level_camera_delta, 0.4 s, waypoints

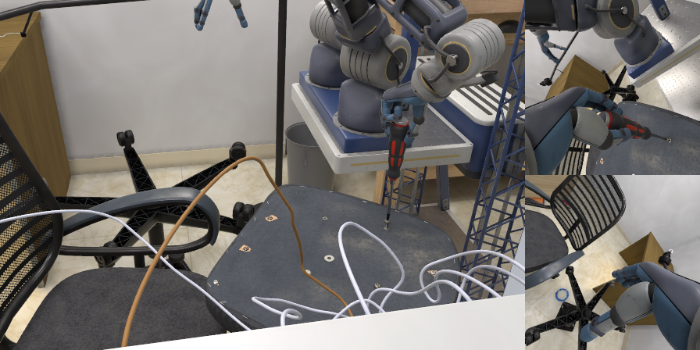R -89 337 1220, 0 100 0, -98 0 -18, 81, tips 13 -10 103, 18 89 104, 3 90 105, -11 90 102. L 243 425 856, -3 100 4, 54 5 -84, 21, tips 13 -20 104, 20 -52 104, 5 -55 105, -8 -36 47. Camera 1289, 0 51 86, 100 -1 0

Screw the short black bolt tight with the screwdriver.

R500500500500500500500 L497500499499392501485t500479493i499503499m499517492r500500500
